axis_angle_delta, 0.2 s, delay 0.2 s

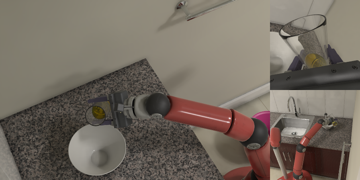R 682 141 152, 91 17 -37, 38 -67 64, 62. Camera 283 784 1417, 20 -51 -84, -95 -32 -3

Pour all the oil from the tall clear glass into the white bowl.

position: 0.1 -0.2 0.1; rotation: -0.97 -0.23 -0.01 5.0; gripper: 5.2
